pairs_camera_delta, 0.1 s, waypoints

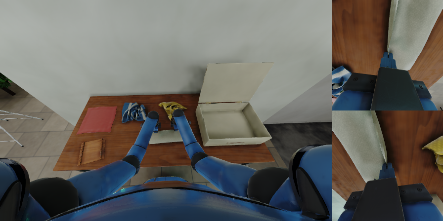R 82 159 925, 0 60 80, -5 -80 60, 2. L -86 172 915, 0 60 80, 4 80 -60, 2. Base. Camera 874, 0 -60 -80

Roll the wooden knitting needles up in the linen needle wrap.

R: position x=+0 y=+8 z=+11 grip=-2 | L: position x=+0 y=+8 z=+11 rotation rx=+0.4 ry=+0.0 rz=+0.0 grip=-2 | base forward=+0 left=+0 turn_left=+0.0
